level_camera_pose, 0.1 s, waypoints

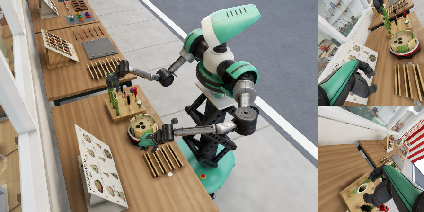R -279 978 1230, 0 100 0, -76 0 65, 42, tips 15 18 124, 24 75 125, 6 75 125, -10 40 67, -22 39 59. L -48 998 778, -1 100 1, 86 1 -50, 24, tips 15 -27 124, 24 -66 126, 7 -66 125, -10 -40 66, -22 -40 59. Base. Camera 1241, 0 67 74, 100 0 0
R430744558500600500424500565042t500500500i500500500m500500500r500500500l500500500 L488750445499600501586501450024t500500500i500500500m500500500r500500500l500500500 B500500500

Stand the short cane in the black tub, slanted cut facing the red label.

R430752557500600500423500564042t499500500m500500501r500500499l501501501 L488750445499600501587501451024t500501500
